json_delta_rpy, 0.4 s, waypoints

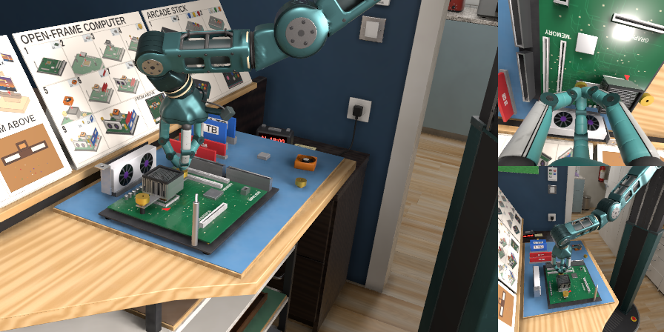R 530 -95 92, 0 0 -100, 74 67 0, 0, tips 0 -6 153, 6 3 153, -6 4 152. Base. Camera 479 946 563, -8 -91 -41, -100 5 7

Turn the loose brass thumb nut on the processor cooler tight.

{"arm": {"position": {"x": 1.7, "y": -0.7, "z": -1.3}, "rotation": {"roll": -0.1, "pitch": 0.1, "yaw": -0.1}, "thumb": {"thumb_x": 0.0, "thumb_y": 7.0, "thumb_z": -3.4}, "index": {"index_x": -8.5, "index_y": -5.0, "index_z": -5.5}, "middle": {"middle_x": 5.5, "middle_y": -3.0, "middle_z": -3.4}}, "base": {"forward": 0.2, "left": 0.0, "turn_left": 0.0}}
